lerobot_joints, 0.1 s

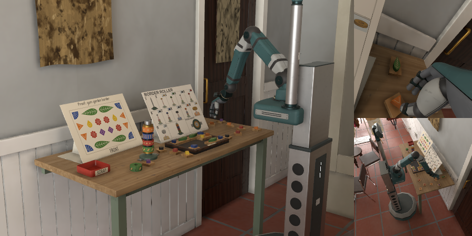R joints 15 44 114 -17 19, 605 -116 65, 11 17 -98, 87 -50 1, 28, tips 15 25 125, 24 68 125, 6 68 125. Torso joints 736. Base. Camera -993 2074 674, 64 -74 -23, -75 -66 0
{"j1.pos": 14.6, "j2.pos": 43.7, "j3.pos": 114.0, "j4.pos": -16.6, "j5.pos": 19.0, "grip.pos": 29, "thumb_x.pos": 15.1, "thumb_y.pos": 24.5, "thumb_z.pos": 124.6, "index_x.pos": 23.8, "index_y.pos": 67.6, "index_z.pos": 125.5, "middle_x.pos": 6.1, "middle_y.pos": 67.9, "middle_z.pos": 125.2, "t1.pos": 735.6, "forward.pos": 0.0, "left.pos": 0.0, "turn_left.pos": 0.0}

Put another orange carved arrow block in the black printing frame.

{"j1.pos": 14.6, "j2.pos": 43.7, "j3.pos": 114.0, "j4.pos": -16.7, "j5.pos": 19.2, "grip.pos": 30, "thumb_x.pos": 15.1, "thumb_y.pos": 25.1, "thumb_z.pos": 124.7, "index_x.pos": 23.8, "index_y.pos": 68.3, "index_z.pos": 124.7, "middle_x.pos": 7.1, "middle_y.pos": 68.6, "middle_z.pos": 125.4, "t1.pos": 735.6, "forward.pos": 0.1, "left.pos": 0.0, "turn_left.pos": 0.0}
